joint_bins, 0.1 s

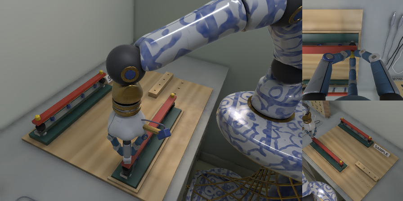R joints -67 44 -25 75 19 65 -19, 398 442 121, 0 0 -100, 50 86 0, 10, tips 0 -14 146, 11 6 146, -12 7 146. Torso joints 543. Base. Camera 217 749 564, 31 -73 -61, -90 -43 6

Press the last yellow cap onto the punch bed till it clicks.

128 128 128 128 128 128 128 0 128 128 128 128 128 128 128 128 128 128 128 128 128
